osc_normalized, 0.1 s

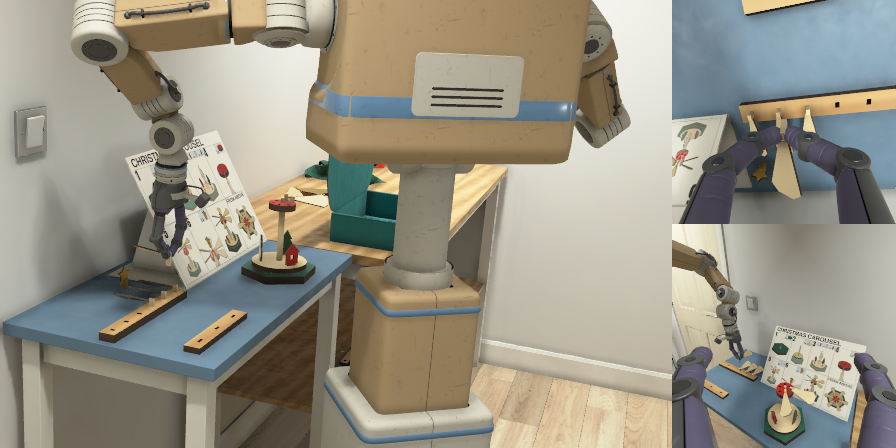R 400 -111 1253, 12 99 -7, 99 -12 -2, 126, tips 0 -74 146, 0 74 147. L 239 421 925, 11 -1 -99, -73 68 -9, 0, tips 0 8 145, 0 -8 145. Base. Camera -1459 659 1467, 91 -31 -27, -30 -95 7

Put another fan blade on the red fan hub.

[0.000, 0.000, 0.000, 0.000, 0.000, 0.000, -1.00, 0.000, 0.000, 0.000, 0.000, 0.000, 0.000, 0.081, -0.098, 0.071, -0.001, -0.041, -0.035, 1.00, 0.000, 0.000, 0.000, 0.000, 0.000, 0.000, 0.000, 0.000, 0.000]
